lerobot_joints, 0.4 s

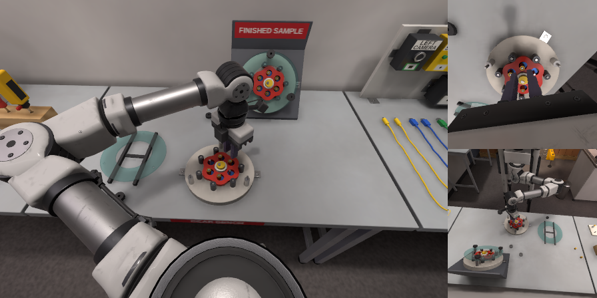R joints -64 97 81 127 79 93 -16, 617 1 93, 0 0 -100, -74 -67 0, 20. Torso joints 622. Base. Head 3 50. Camera 246 3 549, 64 3 -77, 5 -100 0
{"j1.pos": -64.5, "j2.pos": 97.5, "j3.pos": 81.2, "j4.pos": 127.1, "j5.pos": 78.9, "j6.pos": 92.5, "j7.pos": -15.8, "grip.pos": 18, "t1.pos": 621.9, "forward.pos": 0.0, "left.pos": 0.0, "turn_left.pos": 0.0, "pan.pos": 2.7, "tilt.pos": 50.4}

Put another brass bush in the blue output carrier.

{"j1.pos": -64.7, "j2.pos": 97.4, "j3.pos": 81.2, "j4.pos": 127.1, "j5.pos": 78.8, "j6.pos": 92.5, "j7.pos": -15.6, "grip.pos": 18, "t1.pos": 621.9, "forward.pos": -0.3, "left.pos": 6.3, "turn_left.pos": 0.0, "pan.pos": 2.6, "tilt.pos": 50.4}
